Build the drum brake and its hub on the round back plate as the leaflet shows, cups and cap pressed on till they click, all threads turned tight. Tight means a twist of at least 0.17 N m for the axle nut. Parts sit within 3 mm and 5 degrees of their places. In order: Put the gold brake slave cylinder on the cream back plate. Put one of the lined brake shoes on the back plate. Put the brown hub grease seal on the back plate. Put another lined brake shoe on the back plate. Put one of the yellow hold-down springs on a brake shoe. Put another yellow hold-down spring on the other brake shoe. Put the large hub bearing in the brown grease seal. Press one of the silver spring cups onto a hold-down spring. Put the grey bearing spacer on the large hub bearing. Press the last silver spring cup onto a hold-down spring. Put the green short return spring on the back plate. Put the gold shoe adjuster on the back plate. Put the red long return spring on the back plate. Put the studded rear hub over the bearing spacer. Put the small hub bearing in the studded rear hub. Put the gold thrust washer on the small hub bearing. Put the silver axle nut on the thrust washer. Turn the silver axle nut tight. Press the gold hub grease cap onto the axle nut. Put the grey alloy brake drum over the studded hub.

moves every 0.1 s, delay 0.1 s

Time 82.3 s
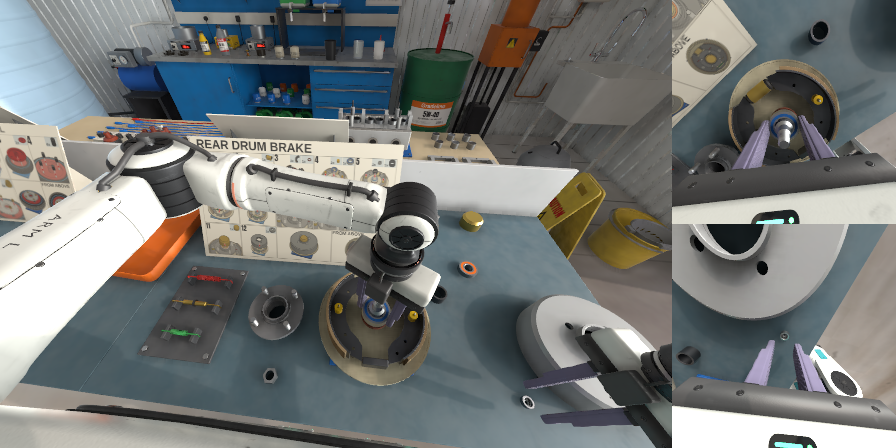C547 R588620259473596498507500400035e633539192 L521608293500600500581500442053e447537308 E506547

L500505501
L500505501
L500505501
hold
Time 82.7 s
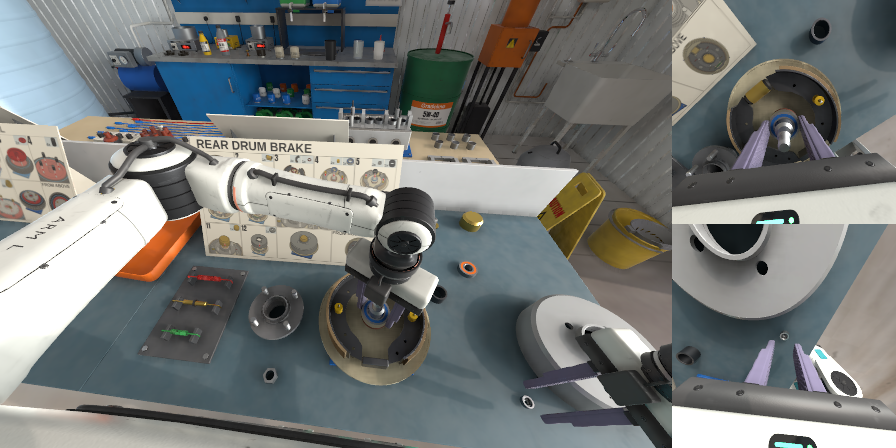C547 R588620259473596498507500400035e633539192 L521610294500600500581500442053e447538308 E506547

L500500501
hold
hold
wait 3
R500504501
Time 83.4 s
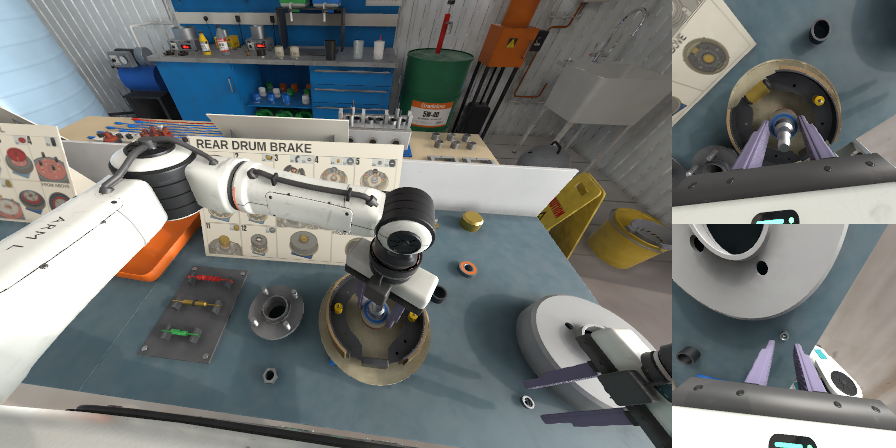C547 R588620259473596498507500400035e633539192 L521610294500600500581500442053e447538308 E506547

R501510501
R501515500e503492509
R501517501e504490511
R500514501e504491509
